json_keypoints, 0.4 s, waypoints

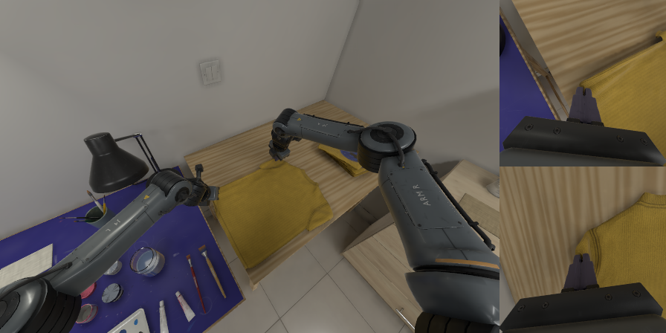R 658 -446 55, 26 -19 -95, -97 -8 -25, 4. L 621 -89 59, 38 -34 -86, -58 -81 7, 3. Base. Head -30 50. Camera 227 -39 671, 56 -32 -77, -50 -87 0
{"right": {"points": [626.9, -423.1, 169.0, 669.5, -444.9, 58.4, 646.4, -446.8, 52.4]}, "left": {"points": [575.6, -48.5, 162.6, 614.0, -98.8, 60.0, 627.2, -80.1, 58.3]}, "base": [0.0, 0.0, 0.000], "head": [-0.524, 0.871]}

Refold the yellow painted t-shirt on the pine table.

{"right": {"points": [607.5, -425.1, 180.2, 654.7, -445.1, 71.0, 631.9, -447.1, 64.2]}, "left": {"points": [568.3, -46.7, 170.9, 602.9, -97.7, 67.2, 619.8, -81.4, 67.5]}}
